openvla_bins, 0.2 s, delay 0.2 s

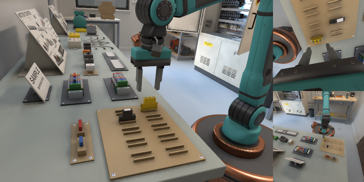R 37 -15 592, -5 90 42, -96 8 -28, 50. Camera 312, 5 -91 -42

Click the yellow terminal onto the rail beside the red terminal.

128 128 128 128 128 128 116
